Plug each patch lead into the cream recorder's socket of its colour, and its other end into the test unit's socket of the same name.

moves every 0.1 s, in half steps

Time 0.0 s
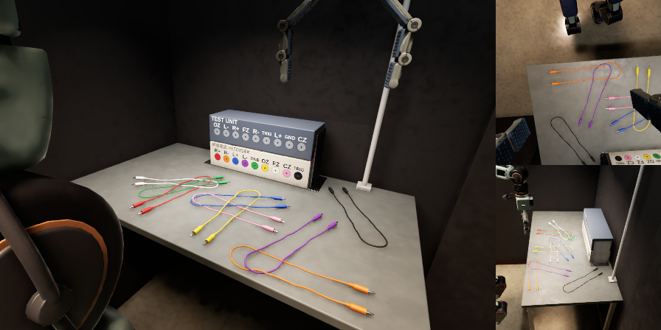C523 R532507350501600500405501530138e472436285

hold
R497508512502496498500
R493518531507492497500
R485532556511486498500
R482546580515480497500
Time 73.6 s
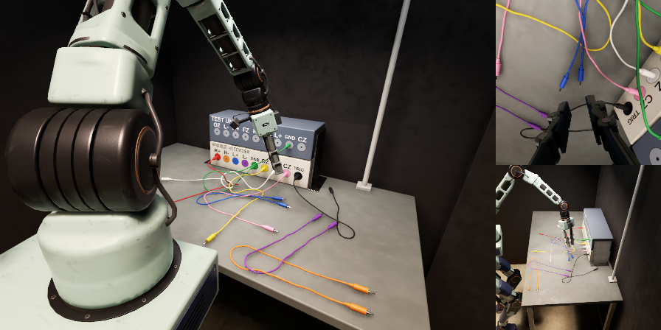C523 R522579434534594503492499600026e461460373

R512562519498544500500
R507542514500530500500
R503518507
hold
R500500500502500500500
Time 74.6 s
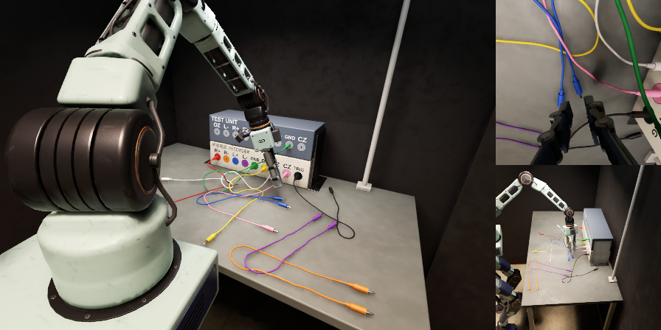C523 R524592438534594494516500599018e461473384

R499554504
R502548502
R500540500
R500528500
R500518500
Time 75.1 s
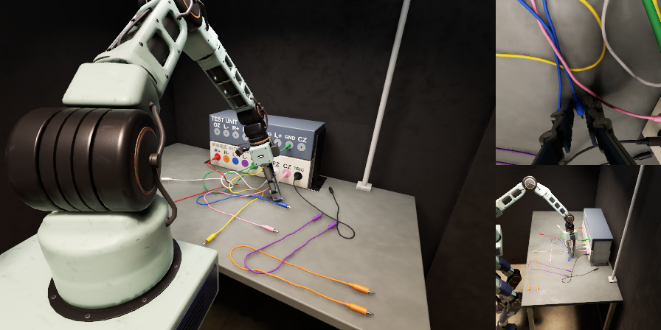C523 R524604438533594494516500599018e462480389

R500510500
hold
hold
R500506500498500500491
R500506500498500500491
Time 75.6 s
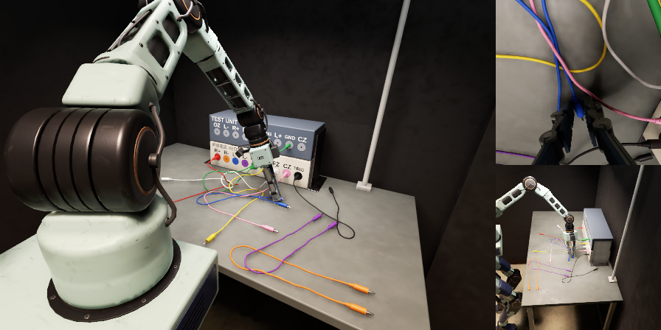C523 R524605438534594495516500599015e462480389

R500506500500500500491
R498504498500500500488
hold
hold
hold
hold
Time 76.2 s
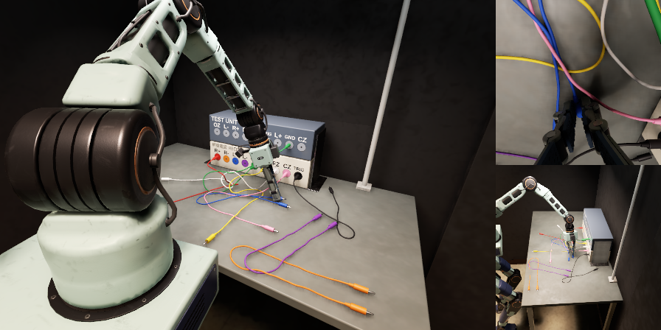C523 R524605439534594495516499599011e462481389

R498486500
R497462503498498502500
R495434503500490500500
R489418493500480500500
R479410475500460500500
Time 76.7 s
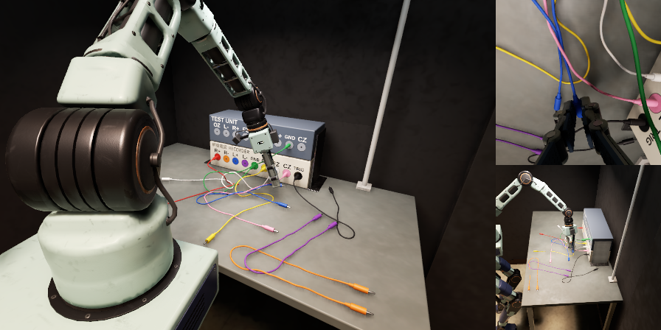C523 R522590438534594499504499600011e460471383

R474412461498442502500e506400411
R474418470498434502500e519410406
R479426491498432502500e529430416
R486438524498432502500
R494446554500432502500
